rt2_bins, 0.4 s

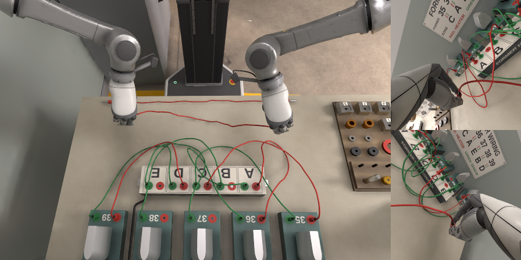R 549 -237 158, -3 -34 -94, 99 15 -8, 1, tips 17 38 134, 21 62 136, 7 48 68, -11 46 60. L 580 226 159, 2 37 -93, -99 -12 -7, 2, tips 16 -38 135, 18 -62 137, 7 -49 68, -11 -47 60. Base. Camera 888 8 844, -40 -4 -92, -1 100 -4

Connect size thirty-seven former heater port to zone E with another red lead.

0 169 150 136 180 137 139 255 128 129 128 128 128 128 128 128 128 128 128 128 186 83 136 72 120 139 255 129 122 125 129 133 125 128 128 128 128 128 128 128 128 128
